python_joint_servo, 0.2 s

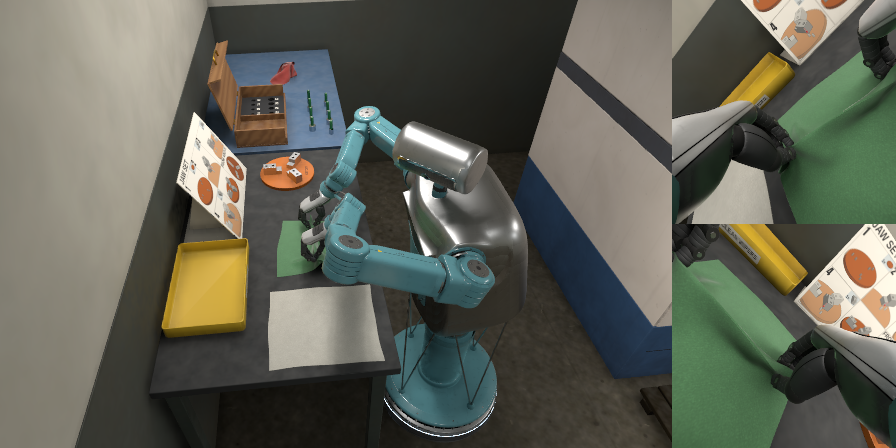R joints 106 72 -100 142 -133 74 -102, 453 -254 13, 1 0 -100, 100 -1 1, 0, tips 17 40 121, 22 54 123, 4 55 123. L joints 122 -1 -103 109 67 -84 112, 455 -73 48, 0 0 -100, -100 2 0, 0, tips 17 -45 123, 21 -60 124, 4 -53 125. Torso joints 183. Base. Camera 487 930 1089, -7 -74 -67, -99 11 -1
right.servo_j([1.850, 1.259, -1.753, 2.480, -2.325, 1.290, -1.774])
right.gripper.move(0.000)
right.move_thumb(0.017, 0.040, 0.121)
right.move_index(0.022, 0.054, 0.123)
right.move_middle(0.004, 0.055, 0.123)
left.servo_j([2.124, -0.016, -1.806, 1.901, 1.169, -1.465, 1.962])
left.gripper.move(0.000)
left.move_thumb(0.017, -0.045, 0.123)
left.move_index(0.021, -0.060, 0.124)
left.move_middle(0.004, -0.053, 0.125)
torso.move(0.183)
base.move(0.000, 0.000, 0.000)

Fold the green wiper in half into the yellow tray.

right.servo_j([1.845, 1.259, -1.756, 2.479, -2.329, 1.287, -1.773])
right.move_thumb(0.016, 0.044, 0.121)
right.move_index(0.020, 0.048, 0.122)
right.move_middle(0.004, 0.054, 0.124)
left.servo_j([2.124, -0.018, -1.806, 1.899, 1.170, -1.465, 1.961])
left.move_thumb(0.016, -0.053, 0.119)
left.move_index(0.021, -0.056, 0.123)
left.move_middle(0.004, -0.048, 0.123)
